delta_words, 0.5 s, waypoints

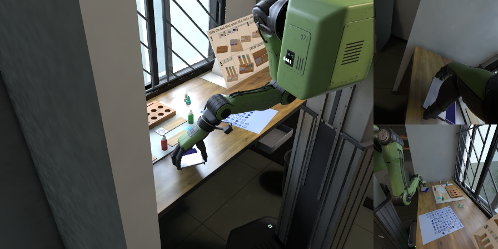R 0 758 875, -1 100 0, -95 -1 -31, 82, tips 15 -4 125, 24 93 126, 6 93 126, -10 43 55. Base. Camera 1552, -1 57 82, 100 2 0

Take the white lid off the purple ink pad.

R left 3 down 11 away 6 cw 1 close 15t501536500i498480500m500482498r500499501 B500500500
